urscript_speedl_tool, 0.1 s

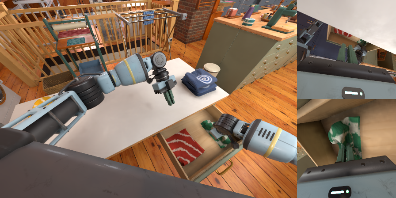R 425 617 244, 37 92 15, -82 40 -41, 4. L 114 410 322, 38 78 -49, 76 4 65, 9. Base. Head 12 50. Camera 1317, 0 77 64, 100 0 0

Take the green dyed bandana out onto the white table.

speedl(in_tool([-0.002, -0.041, 0.028, -0.20, 0.00, 0.00]), a=5) # right
rq_move(255) # right
speedl(in_tool([0.000, 0.000, 0.000, 0.00, 0.00, 0.00]), a=5) # left
rq_move(233) # left
set_base([0.000, 0.000, 0.00])
set_head([0.00, 0.00])
